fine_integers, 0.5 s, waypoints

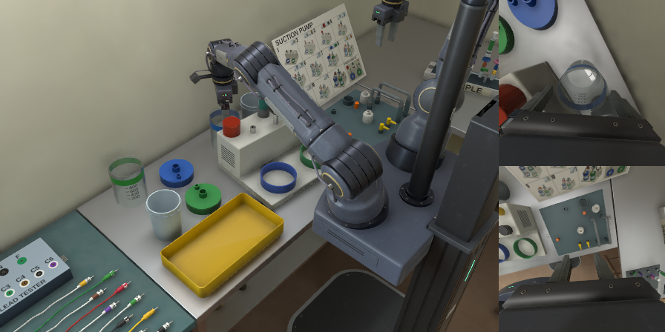R 350 -384 324, 0 0 -100, -17 -98 0, 46. L 629 70 133, 0 0 -100, 79 -61 0, 110. Base. Camera -383 999 1121, 52 -54 -66, -72 -70 0
34994,-38359,32431,-31261,2754,57,4634,62881,7043,13252,-28175,-13833,35,11000,0,0,0

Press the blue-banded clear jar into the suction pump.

35006,-38365,32428,-31260,2754,59,4634,62908,6990,10203,-28176,-13836,20,11000,-4,2,2
